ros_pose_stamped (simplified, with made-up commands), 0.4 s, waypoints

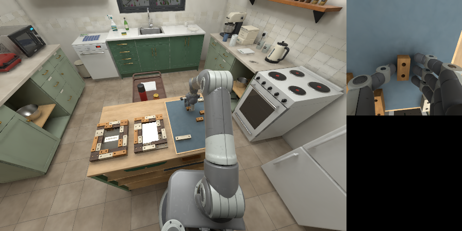R 745 40 42, 11 3 -99, 97 23 12, 38, tips 0 -32 176, 30 30 178, 0 29 178, -30 29 178. Base. Camera 16 160 815, 63 3 -78, 4 -100 0
pose: {position: {x: 0.7446, y: 0.0403, z: 0.0419}, orientation: {x: 0.620, y: 0.782, z: 0.046, w: 0.037}}
gripper: {position: 0.0376}
thumb: {thumb_x: 0.0000, thumb_y: -0.0316, thumb_z: 0.1761}
index: {index_x: 0.0303, index_y: 0.0300, index_z: 0.1780}
middle: {middle_x: 0.0000, middle_y: 0.0293, middle_z: 0.1784}
ring: {ring_x: -0.0303, ring_y: 0.0293, ring_z: 0.1784}
base: {forward: 0.0000, left: 0.0000, turn_left: 0.000}

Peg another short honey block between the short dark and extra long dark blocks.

pose: {position: {x: 0.7442, y: 0.0400, z: 0.0399}, orientation: {x: 0.620, y: 0.782, z: 0.047, w: 0.038}}
gripper: {position: 0.0109}
thumb: {thumb_x: 0.0000, thumb_y: -0.0221, thumb_z: 0.1761}
index: {index_x: 0.0303, index_y: 0.0219, index_z: 0.1780}
middle: {middle_x: 0.0000, middle_y: 0.0195, middle_z: 0.1784}
ring: {ring_x: -0.0303, ring_y: 0.0194, ring_z: 0.1784}
